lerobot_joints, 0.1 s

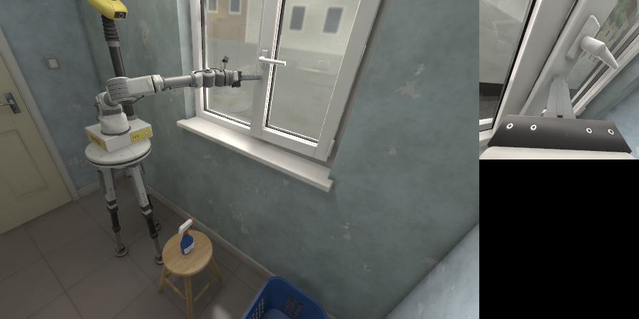R joints 19 65 91 85 -141 11 -130, 636 429 1388, 55 83 0, 76 -50 42, 0. Torso joints 390. Camera 1189 -481 1616, -48 69 -55, 80 60 6
{"j1.pos": 18.9, "j2.pos": 65.1, "j3.pos": 90.7, "j4.pos": 85.1, "j5.pos": -140.6, "j6.pos": 10.9, "j7.pos": -129.6, "grip.pos": 0, "t1.pos": 390.4}

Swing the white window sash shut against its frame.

{"j1.pos": 17.2, "j2.pos": 65.2, "j3.pos": 90.4, "j4.pos": 83.9, "j5.pos": -140.8, "j6.pos": 11.5, "j7.pos": -129.6, "grip.pos": 0, "t1.pos": 390.4}
